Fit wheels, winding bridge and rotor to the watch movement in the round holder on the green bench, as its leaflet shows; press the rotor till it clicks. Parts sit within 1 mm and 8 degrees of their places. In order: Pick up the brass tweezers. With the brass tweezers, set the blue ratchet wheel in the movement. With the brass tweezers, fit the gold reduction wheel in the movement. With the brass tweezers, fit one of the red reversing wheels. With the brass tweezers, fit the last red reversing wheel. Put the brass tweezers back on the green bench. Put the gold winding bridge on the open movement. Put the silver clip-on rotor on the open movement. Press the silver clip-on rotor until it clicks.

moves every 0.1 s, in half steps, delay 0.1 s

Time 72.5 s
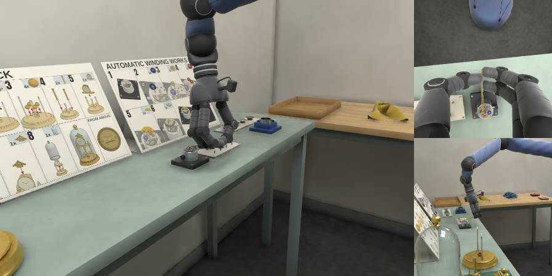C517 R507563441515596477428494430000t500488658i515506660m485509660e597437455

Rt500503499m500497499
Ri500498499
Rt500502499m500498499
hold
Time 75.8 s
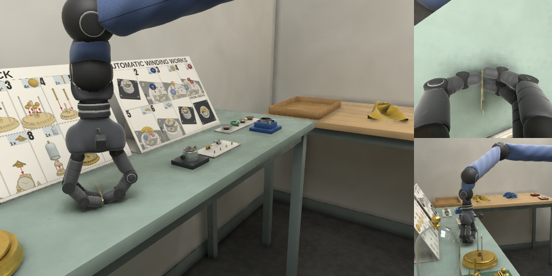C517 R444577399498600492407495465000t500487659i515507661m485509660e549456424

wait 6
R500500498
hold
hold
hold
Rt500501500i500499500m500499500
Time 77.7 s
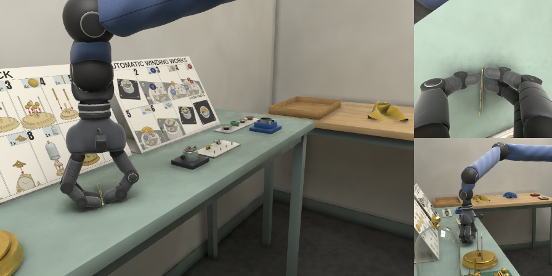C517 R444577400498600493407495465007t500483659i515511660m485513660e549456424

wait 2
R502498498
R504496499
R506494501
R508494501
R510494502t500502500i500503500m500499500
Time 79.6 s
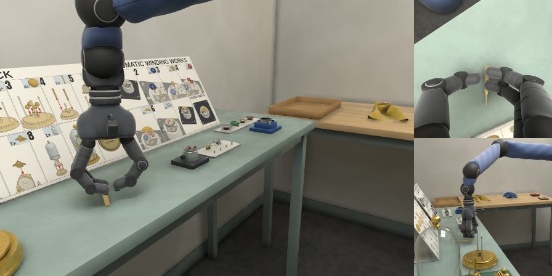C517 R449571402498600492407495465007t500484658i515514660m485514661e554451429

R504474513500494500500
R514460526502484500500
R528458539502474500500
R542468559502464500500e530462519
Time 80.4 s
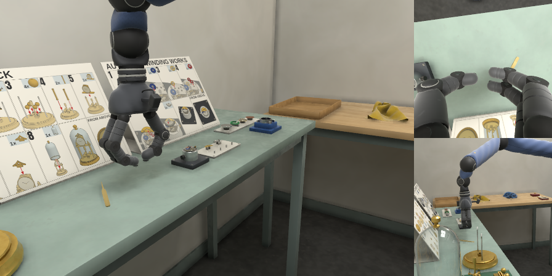C517 R464563424501600494433496426019t500478658i515520660m485520661e566437437

R557496579504448501500
R557498579504446501500
R557498579504446501500
R557498579502446500500
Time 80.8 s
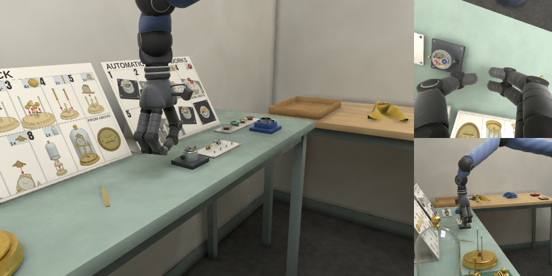C517 R474563440502600497463498407019t500478658i515520660m485520661e573433441

R557496579502444500500e544502529
R557496579502444502500e553520538
R557500579502444502500e553522536
R557498579504442503500e552518532
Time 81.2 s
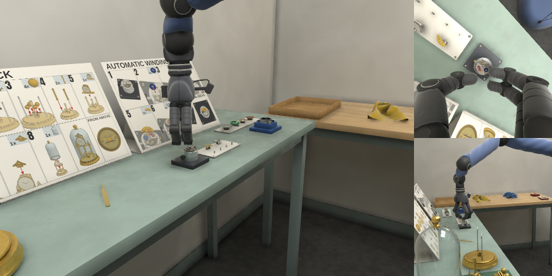C517 R486563458502600498503498400019t500478658i515520660m485520661e584431447

R555498577504442503500e548518530
R550514570502448502500e542532529
R545530564502454502500e531534523
R532538543502468500500e516534515
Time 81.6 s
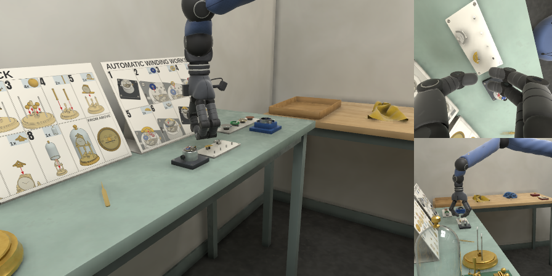C517 R497565475501600500542499409019t500478658i515520660m485520661e596435454

R518532525502480500500e508536511
R509518509502490500500
hold
hold
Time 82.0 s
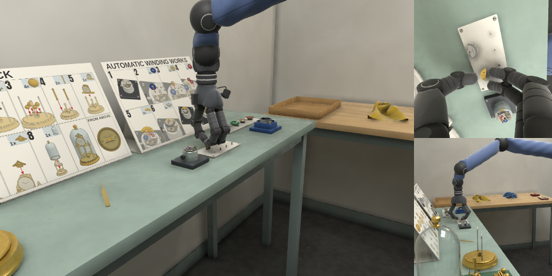C517 R501571480500600500554500416019t500478658i515520660m485520661e599440457

hold
hold
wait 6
R499496496
hold
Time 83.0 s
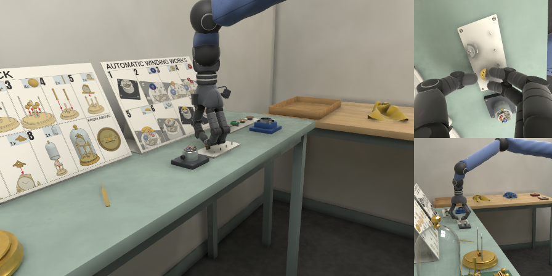C517 R501571480500600501554500416019t500478658i515520660m485520661e599440457

hold
hold
R501504496
R499508496
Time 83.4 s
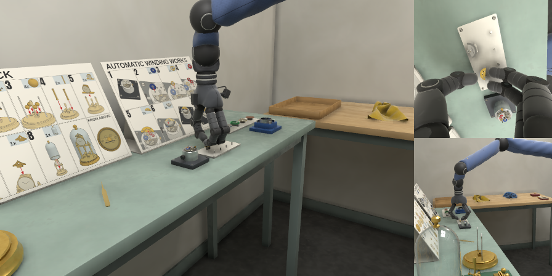C517 R501571480500600501554500416019t500478658i515520660m485520661e599440457

R498510498
R498504498
hold
hold
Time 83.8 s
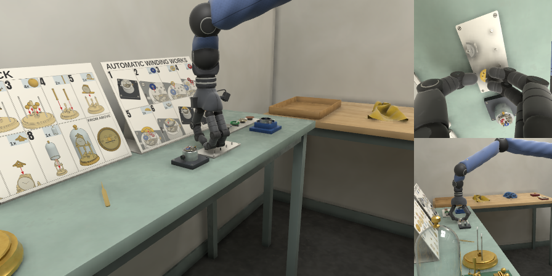C517 R501574480500600500554500416019t500478658i515520660m485520661e599442457

hold
R500498498
hold
hold
hold
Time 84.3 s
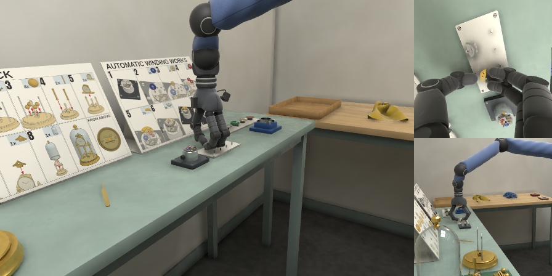C517 R501574480500600500554500416019t500478658i515520660m485520661e599442457

hold
R502498498
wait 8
R500494498
hold
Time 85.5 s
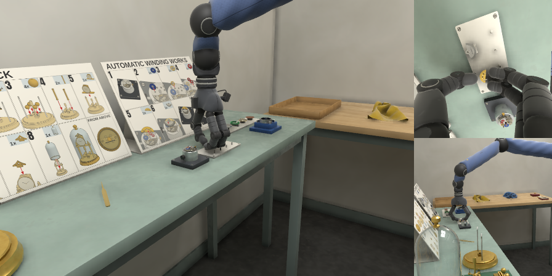C517 R501574480500600501554500416019t500478658i515520660m485520661e599442457

hold
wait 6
R499498496
hold
hold
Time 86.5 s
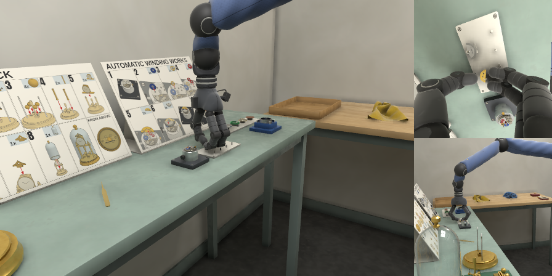C517 R501574480500600501554500416019t500478658i515520660m485520661e599442457

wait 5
Rt500506500i500495499m500494499
hold
Rt500505500i500495500
Rt500503500i500495500m500495500
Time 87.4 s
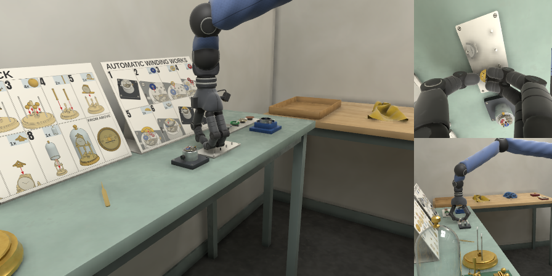C517 R501574480500600501554500416009t500483658i515516660m485515660e599442457

Rt500503500i500496500m500495500
Rt500503500i500495500m500495500
Rt500504500i500495500m500495500
Rt500499500i500501500m500500501
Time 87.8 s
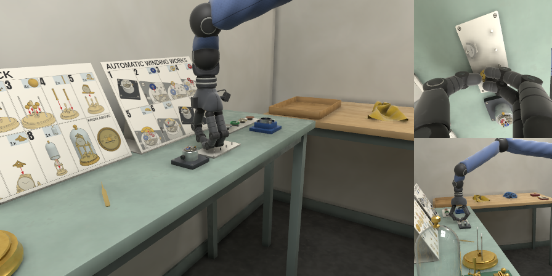C517 R501574480500600501554500416002t500486659i515511660m485510660e599442457

Rt500501499i500499499m500499499
Rt500502497m500498498
Rt500502498i500498499
Rt500503499i500497499m500497499
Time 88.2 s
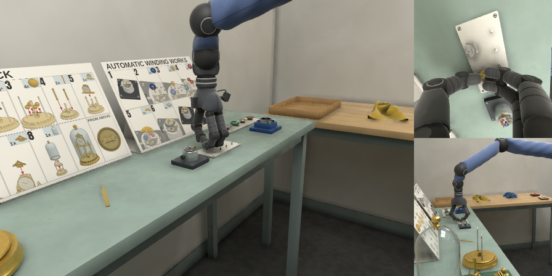C517 R501574480500600500554500416001t500486658i515511660m485510660e599442457

Rt500503499
hold
hold
R501484496
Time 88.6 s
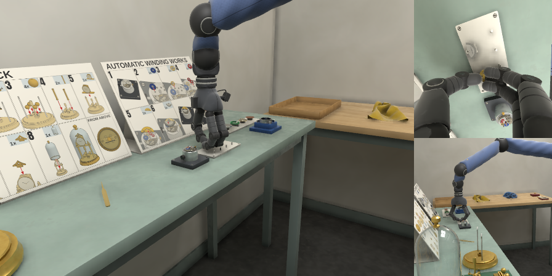C517 R501574480500600501554500416001t500486659i515511660m485509660e599442457

R497470491500498500500
R489454480500492500500
R479450464500484500500
R468464445500474498500
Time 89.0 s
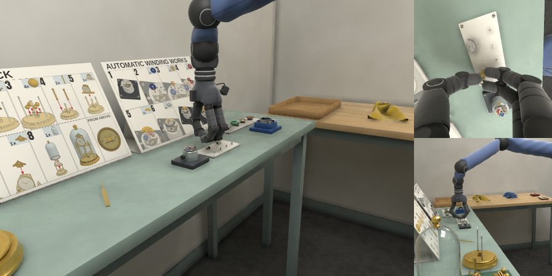C517 R499567477500600500557500418001t500486659i515511660m485509660e599438457

R458484429500468498500
R453494424500466498500
R456494429500466498500e450490472
R467500440500472498500e457492475
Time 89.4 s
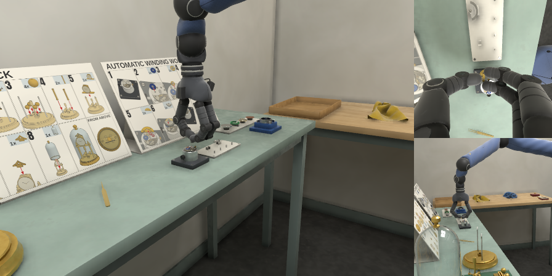C517 R490564463501600501575500434001t500486659i515511660m485509660e592434452

R478506456500482500500
R489504478500490500500
R495500491
hold
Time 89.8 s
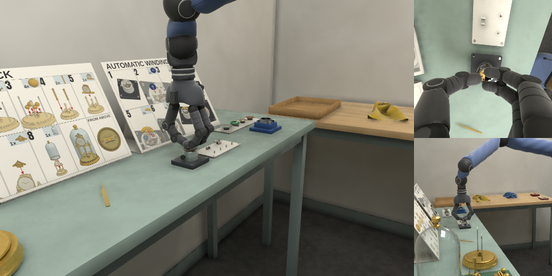C517 R487565456502600501582499443001t500486659i515511660m485509660e586433448

hold
hold
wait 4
R502498498
R502500500
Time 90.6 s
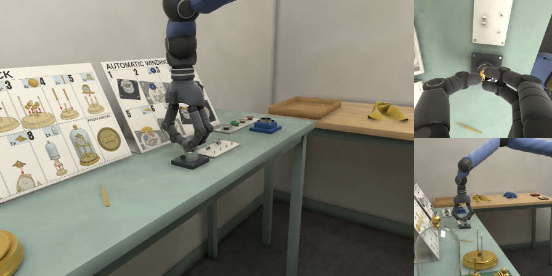C517 R486565456502600501582499443001t500486659i515511660m485509660e585433448

hold
R499500496
hold
hold
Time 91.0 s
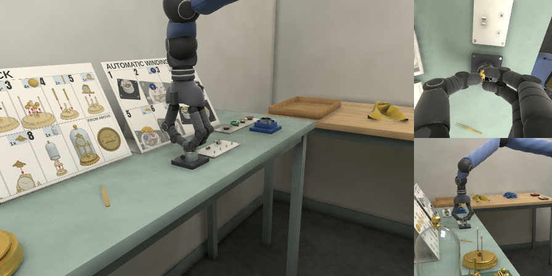C517 R486566456502600501582499443001t500486659i515511660m485509660e585433448

R500498498
hold
R501500496
R501500496
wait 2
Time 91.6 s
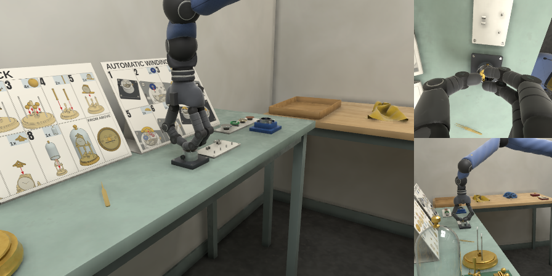C517 R487566456502600501582499443001t500486659i515511660m485509660e585433448

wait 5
Rt500501499i500499499m500499499
Rt500501500i500499500m500499500
Rt500498500i500502500m500502500
Rt500497500i500503500m500503500
Rt500495500i500505500m500505500
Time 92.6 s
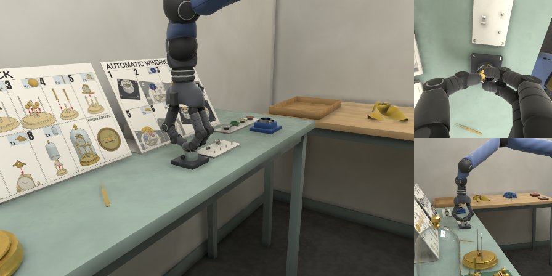C517 R487566456502600501582499443004t500485659i515512660m485510660e585433448

Rt500492500i500508500m500510500
Rt500495500i500507500
hold
hold
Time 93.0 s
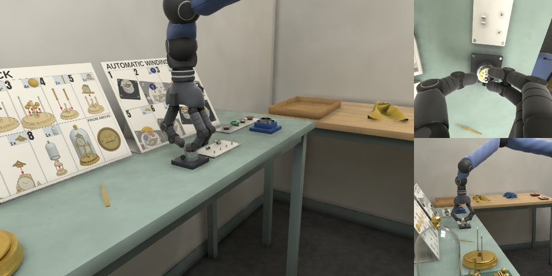C517 R487566456502600501582499443018t500478659i515519660m485519660e585433448

hold
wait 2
R502490500500506500500
R503480505500516500500
R508474511500536502500
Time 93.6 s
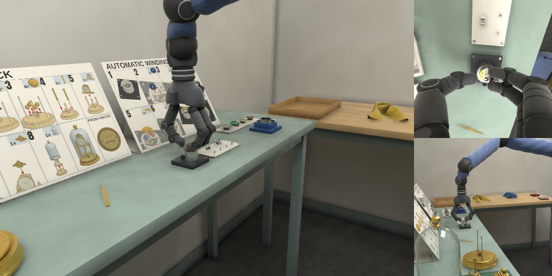C517 R487565457502600501579499439019t500478659i515520660m485520660e586433449

R517478521500564500500
R523488532500582500500
R523498534500590500500e523534520
R523500534500590500500
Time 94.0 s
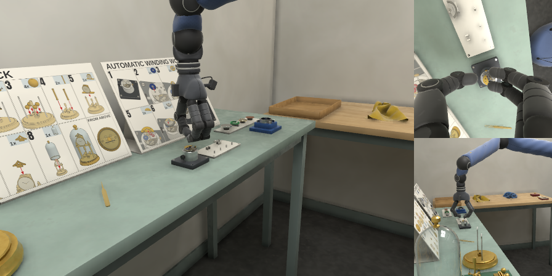C517 R490562462501600500543500410019t500478659i515520660m485520660e591436452

R522498530500590500500
R522498530500590500500
R523496532502590500500e520530515
R523496532500590498500e515512508
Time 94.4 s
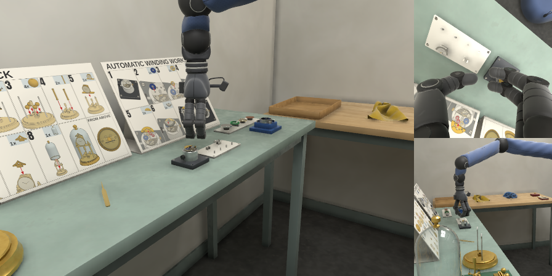C517 R495563469500600500478500403019t500478659i515520660m485520660e598443457

R521496532500590500500e513504506
R521496532500590500500e517514509
R523496532500590500500e515504506
R523496532500590500500e513504506
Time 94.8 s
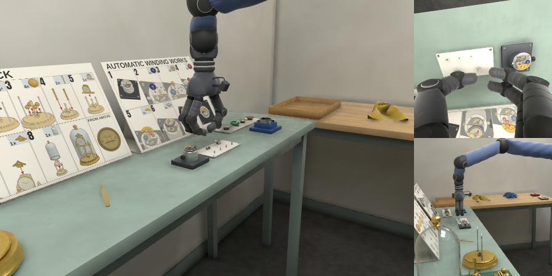C517 R500562477500600500422500438019t500478659i515520660m485520660e603444459

R521494532502590500500e515514508
R524496530502590498500e511512506
R524496530500590498500e510506503
R522504530500588500500e511516506
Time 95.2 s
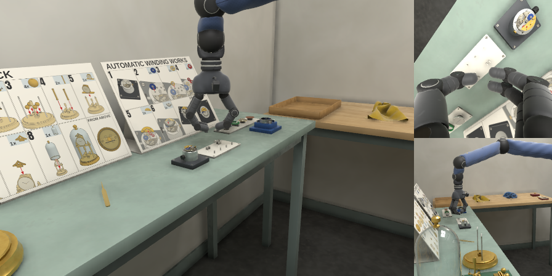C517 R505562484500600501400500500019t500478659i515520660m485520660e607445461

R520520529500586500500e511538510
R518534525500572500500e501530506
R514540516500548500500e494518501
R505530505502526500500
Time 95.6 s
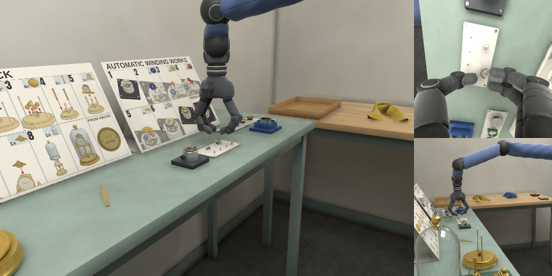C517 R509569491500600500417500556019t500478659i515520660m485520660e609449462

R502512500502510500500
hold
hold
hold
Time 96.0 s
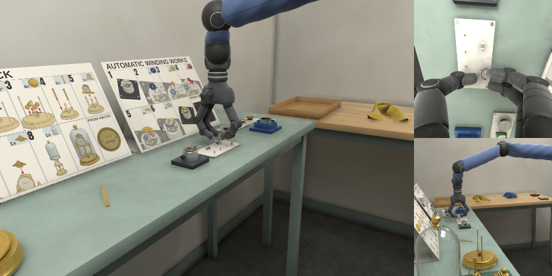C517 R509571491500600501420499560019t500478659i515520660m485520660e610450463

hold
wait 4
R501506496
R501514496
R499512496
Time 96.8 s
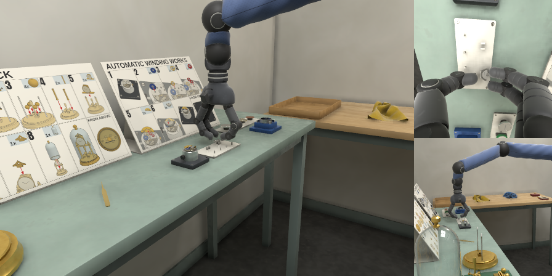C517 R509572491500600501420499560019t500478659i515520660m485520660e610450463

R499506496
hold
hold
hold
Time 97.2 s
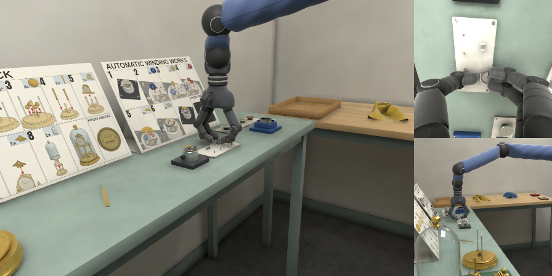C517 R509574491500600501420499560019t500478659i515520660m485520660e609452463

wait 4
Rt500506500i500495500m500495500
hold
Rt500505500i500495500m500495500
Rt500503500i500495500m500495500
Rt500503500i500495500m500495500
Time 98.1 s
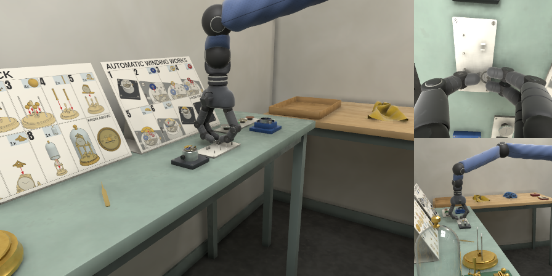C517 R509574491500600501420499560009t500484659i515516660m485516660e609452463

Rt500503500i500495500m500495500
Rt500500499i500499499m500499499
Rt500502498i500498498m500499498
Rm500499498
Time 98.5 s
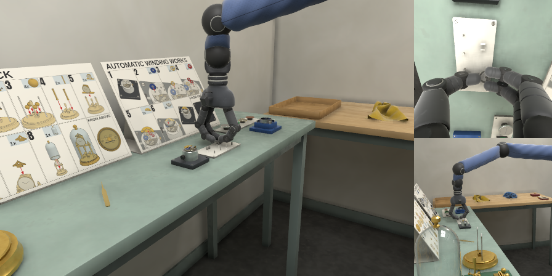C517 R509574491500600501420499560005t500485659i515512661m485512661e609452463

R500498498t500503498i500497499m500497499
hold
hold
R499484496
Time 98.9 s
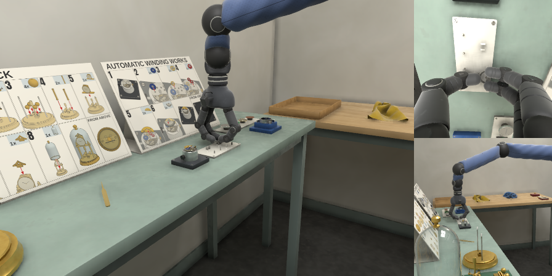C517 R509574491500600501420499560005t500485658i515512660m485513660e609452463

R498470490
R489456476
R480450458
R465464436e470482487
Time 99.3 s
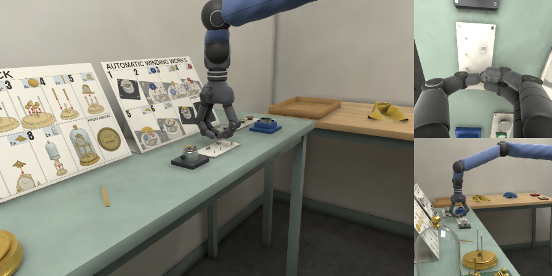C517 R508569489500600501420499560005t500485658i515512660m485512660e610449463

R456484418
R453496408
R453494410
R455490412e460504486
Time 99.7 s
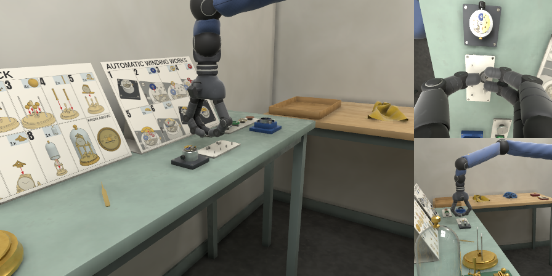C517 R499565471500600501420499560005t500485658i515512660m485512660e602447459

R458488417e460500484
R468496434500502502500e466504487
R477506454
R489506478
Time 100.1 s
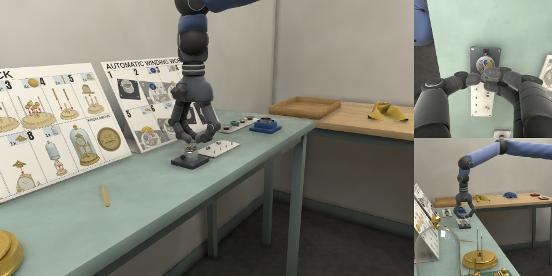C517 R491564456499600501421498561005t500485658i515512660m485512660e596446457

R497502491
hold
hold
hold
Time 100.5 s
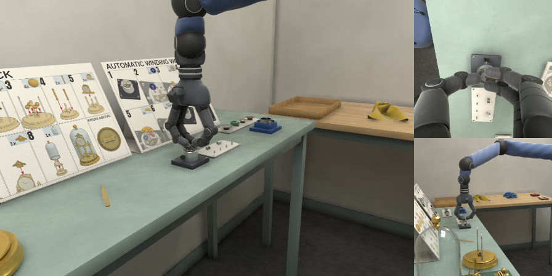C517 R490565454499600501421499561005t500485658i515512660m485512660e595447457

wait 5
R499498496
hold
R501500496
R500502498
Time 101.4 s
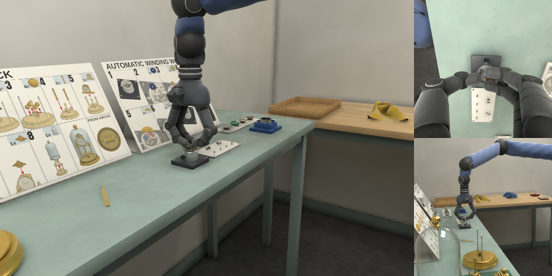C517 R490565454499600501421499561005t500485658i515512660m485512660e595447456

R500504498
hold
hold
hold
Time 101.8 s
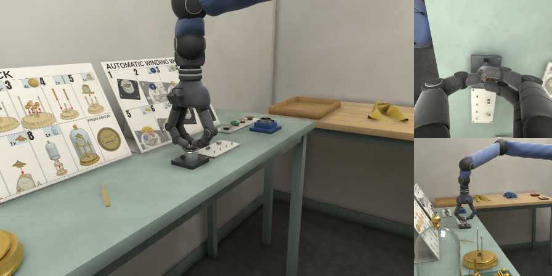C517 R490566454499600501421498561005t500485658i515512660m485512660e595448457

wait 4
Rt500501499i500499499m500499499
Rt500501500i500499500m500499500
Rt500498500i500502500m500502500
Rt500497500i500503500m500503500
Rt500495500i500505500m500505500
Rt500496500
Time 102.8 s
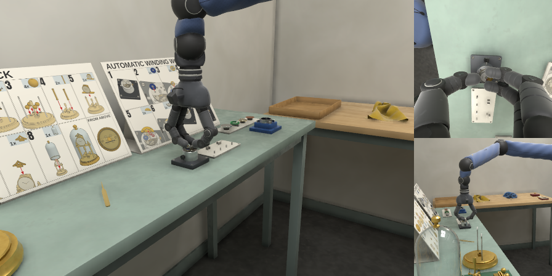C517 R490566454499600501421499561008t500483658i515513660m485513660e595448457

Rt500498500i500505500m500504500
hold
hold
hold
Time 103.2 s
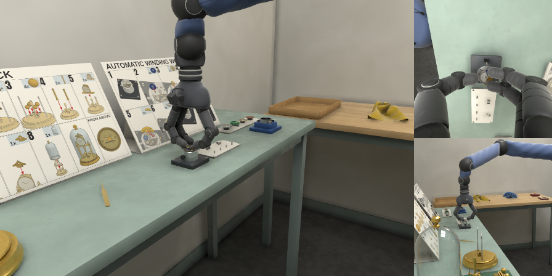C517 R490566454499600501421498561016t500480658i515518660m485518660e595448457

R500492498i500500501
R500486498
R494482501i500499500
R485484508
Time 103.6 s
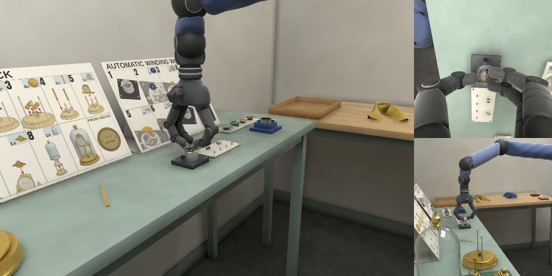C517 R490564454499600501421498561017t500479658i515519661m485519660e595447457

R480490513
R480498513
R484504510
R493506503
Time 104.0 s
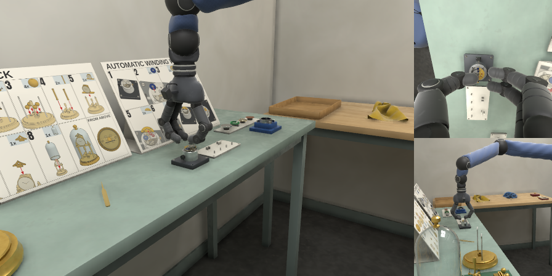C517 R486564457499600501421499561017t500479658i515519660m485519660e592447455

R500508498
R501506496
R500506498
R498508498t500500501
